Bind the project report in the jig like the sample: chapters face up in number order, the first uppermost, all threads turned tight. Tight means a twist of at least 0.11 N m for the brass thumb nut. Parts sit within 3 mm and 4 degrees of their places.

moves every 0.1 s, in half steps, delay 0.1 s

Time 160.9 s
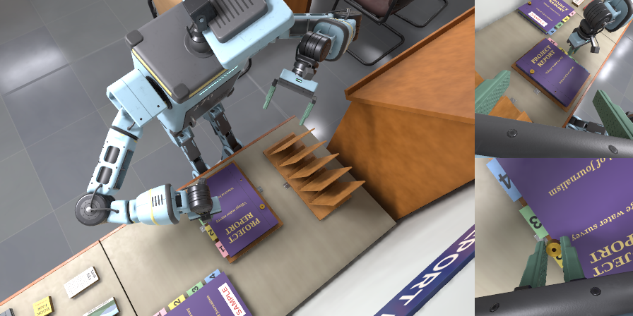C565 R469779323500600500593500537019e393723311 L530698378462564434410493544110e591697472

R570504583500414500500
R570504583500416500500
R570506583500416500500
R567506579500420500500
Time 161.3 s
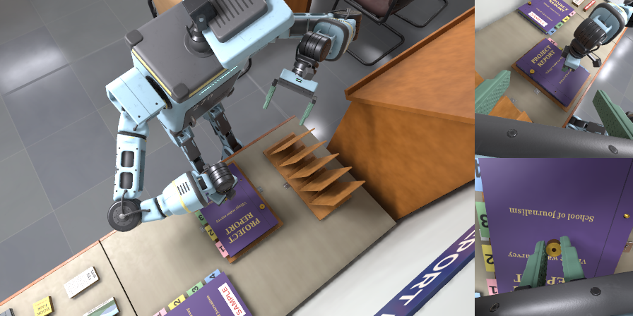C565 R485780342500600500552500586019e414729310 L530698378462564434410493544110e591696472

R559504573500426500500
R549504561500438500500
R539502548500452500500
R526502533502468499500
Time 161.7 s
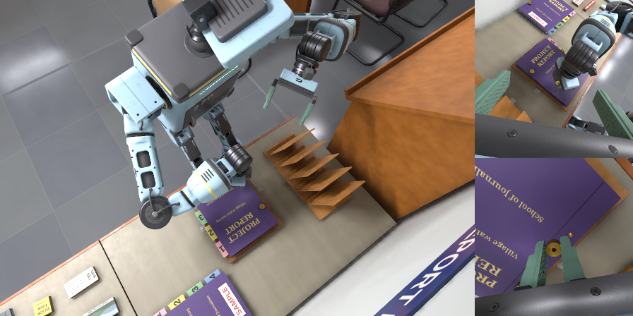C565 R497781357500600500499500600019e435732313 L531698379462564434410493544110e591696472

R516500520502480499500
R508502509500490500500
hold
R500500500
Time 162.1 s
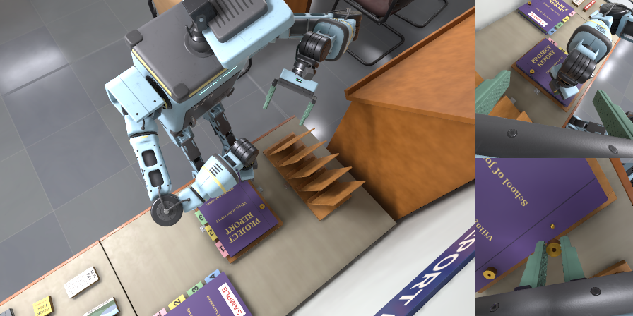C565 R502781362500600500481500598019e441732314 L530698378462564434410493544110e591696472

hold
R497502500
R489514499
R482526497
R482528497
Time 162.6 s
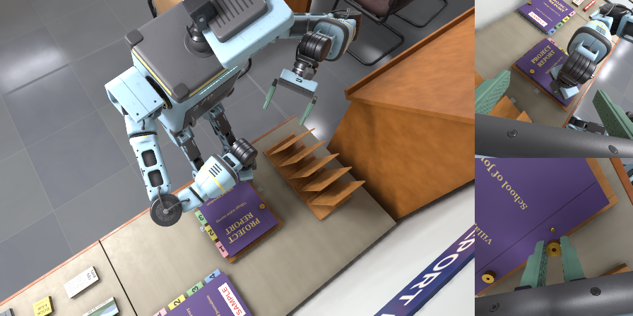C565 R500783362500600500481500598019e440733314 L531698379462564434410493544110e591696472

R487524497
R494520499
R499516498
R500510500
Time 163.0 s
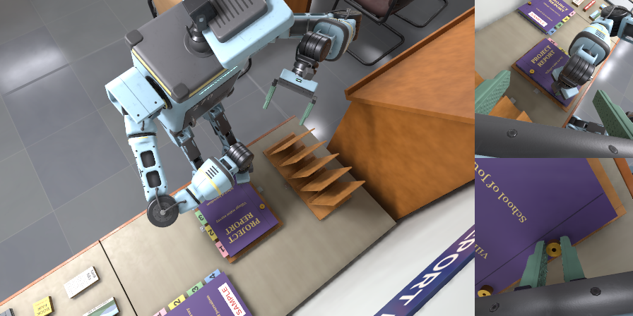C565 R498788362500600500481500598019e437735314 L530698378462564434410493544110e591696472

hold
hold
R500500500
hold
hold
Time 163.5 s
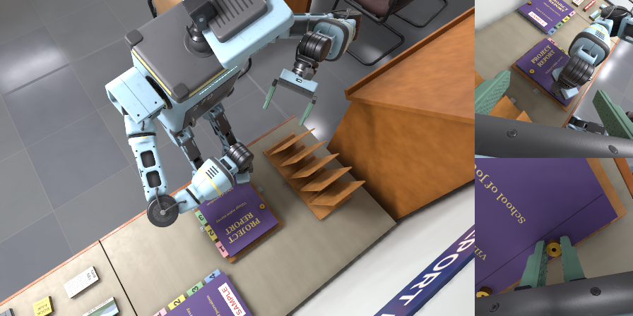C565 R498788362500600500481500598019e436735314 L531698378462564434410493544110e591697472

hold
R502502499500548500506
R502504499500598500500
R502504499500616500500
R502504499500616500500
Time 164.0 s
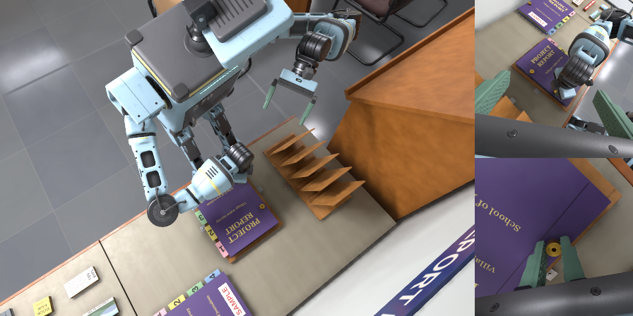C565 R498788362500600500516500599019e436738316 L530698379462564434410493544110e591696472

R502504499500618500500e490540523
R502502499499618498500
R502502499499618498500
R502502499499618498500
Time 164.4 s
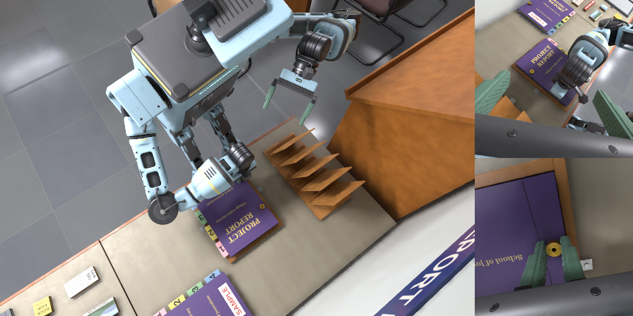C565 R498788362500600500586500552019e434745320 L530698379462564434410493544110e591696472

R502502499500618500500e492542532
R502502499500618500500
R500502497499618498500
R500504497499618498500
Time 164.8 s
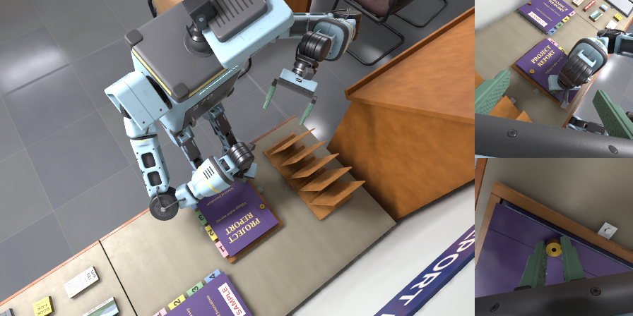C565 R498788362500600500594500467019e433754326 L530698379462564434410493544110e591696472

R499504498499618498500
R499504498500618500500e497528528
R499504498500618500500e499512514
R499504498500616500500e500502503
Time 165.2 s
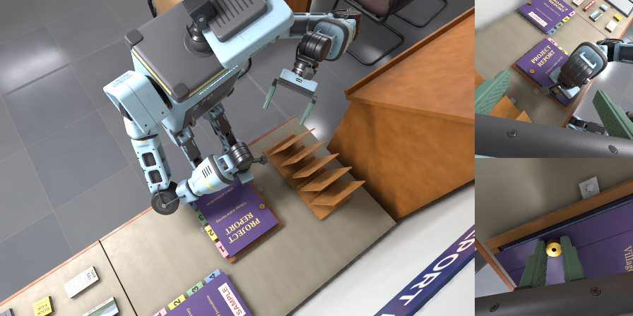C565 R499788362500600500534500406019e432761333 L531698379462564434410493544110e591697472

R499502498498616501500e500500500
R499502498498618501500e500500500
R497502497500618500500e497500500
R497502497499616498500e497500500
